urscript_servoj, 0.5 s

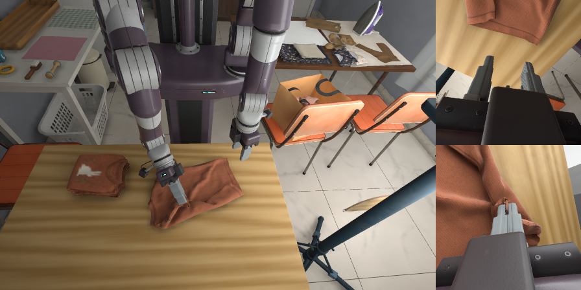R joints -19 49 51 95 -11 -65 -63, 427 -23 823, 65 40 -64, 74 -15 66, 3. L joints -3 15 38 123 -2 3 -64, 304 177 923, 1 0 -100, -93 -37 -1, 43. Torso joints 772. Base. Camera 759 20 1528, -62 11 -78, 7 99 8
servoj([-0.3316, 0.8551, 0.8905, 1.6600, -0.1868, -1.1332, -1.0975]) # right
rq_move(246) # right
servoj([-0.0538, 0.2620, 0.6715, 2.1449, -0.0348, 0.0545, -1.1086]) # left
rq_move(137) # left
set_torso([0.772])
set_base([0.000, 0.000, 0.0000])

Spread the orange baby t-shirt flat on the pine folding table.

servoj([-0.3398, 0.8578, 0.8797, 1.6472, -0.1695, -1.1143, -1.1090]) # right
rq_move(254) # right
servoj([-0.0536, 0.2623, 0.6711, 2.1451, -0.0329, 0.0544, -1.1107]) # left
